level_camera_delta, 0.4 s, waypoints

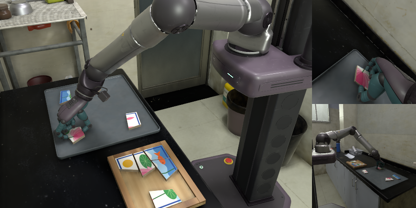R -273 619 735, 0 100 0, -84 1 -55, 30, tips 15 15 111, 16 77 111, 6 43 67, -10 40 59, -21 41 54. Base. Camera 623, 0 56 83, 100 1 0

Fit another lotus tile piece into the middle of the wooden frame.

R500493499500501501486t500506499i500495499m500501496r500501497l500501498 B500501500
